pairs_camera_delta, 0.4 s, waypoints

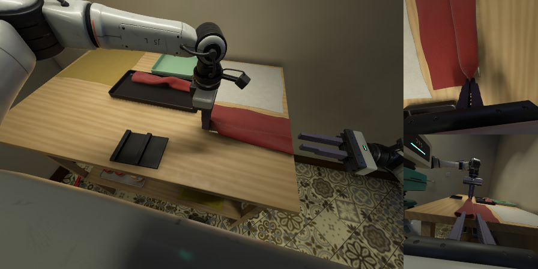R 320 22 484, -97 -20 14, 24 -79 56, 30. L 15 -33 525, 0 58 82, -23 79 -56, 3. Base. Head 14 54. Camera 423, 0 -58 -81

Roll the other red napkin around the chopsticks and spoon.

R: position x=+0 y=+0 z=+0 rotation rx=+0.2 ry=+0.0 rz=+0.0 | L: position x=-5 y=-1 z=+1 rotation rx=-0.1 ry=-0.1 rz=+0.0 grip=-1 | base forward=+0 left=+0 turn_left=+0.0
